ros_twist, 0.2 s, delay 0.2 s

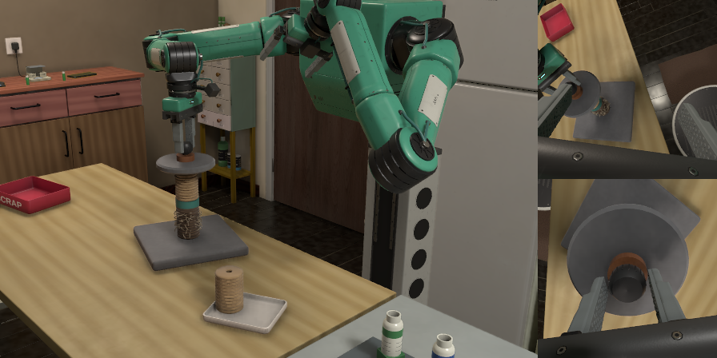R 541 -91 262, -1 0 -100, 84 54 -1, 42. L 345 53 459, 9 -73 -68, -89 24 -38, 110. Base. Camera 1204 1216 659, -54 -78 -32, -82 57 0

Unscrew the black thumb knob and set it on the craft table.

right_twist: {linear: {x: 0.000, y: 0.002, z: 0.000}, angular: {x: -0.02, y: 0.00, z: -2.06}}
right_gripper: {position: 0.042}
left_twist: {linear: {x: 0.000, y: 0.000, z: 0.000}, angular: {x: 0.00, y: 0.00, z: 0.00}}
left_gripper: {position: 0.110}
cmd_vel: {linear: {x: 0.000, y: 0.000}, angular: {z: 0.00}}
